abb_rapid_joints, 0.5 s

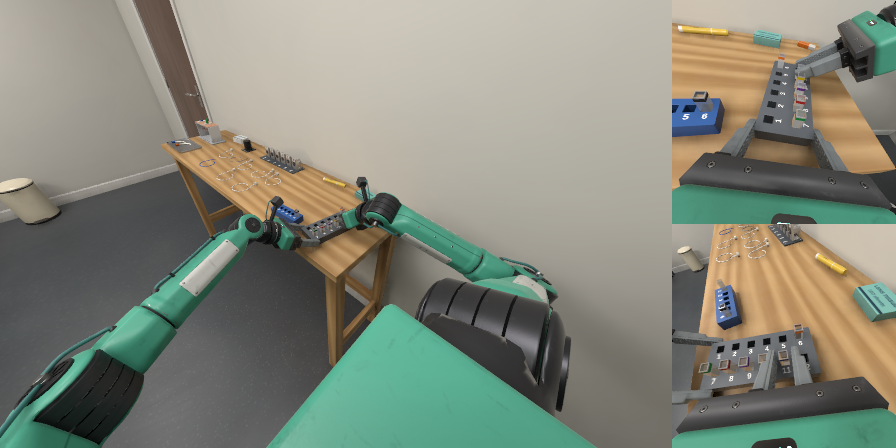R joints -22 56 28 128 -141 64 31, 508 -528 46, 78 -16 -60, -20 -98 0, 22. L joints 69 -19 -78 51 104 -46 129, 551 -405 20, -16 -84 -52, -98 19 0, 80. Torso joints 521. Camera 112 -66 504, 53 -57 -62, -73 -68 0
T_ROB_R: MoveAbsJ [-22.1,56.0,28.3,127.9,-141.1,63.9,31.5], vmax, fine, tool0;
T_ROB_R: g_MoveTo 21.7;
T_ROB_L: MoveAbsJ [68.9,-18.6,-77.5,50.6,104.1,-46.2,129.0], vmax, fine, tool0;
T_ROB_L: g_MoveTo 79.6;
Set_torso [520.8];

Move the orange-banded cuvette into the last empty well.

T_ROB_R: MoveAbsJ [-21.3,57.8,31.2,128.3,-137.7,66.4,31.0], vmax, fine, tool0;
T_ROB_R: g_MoveTo 17.2;
T_ROB_L: MoveAbsJ [68.8,-18.7,-77.5,50.4,104.1,-46.2,128.9], vmax, fine, tool0;
T_ROB_L: g_MoveTo 69.7;
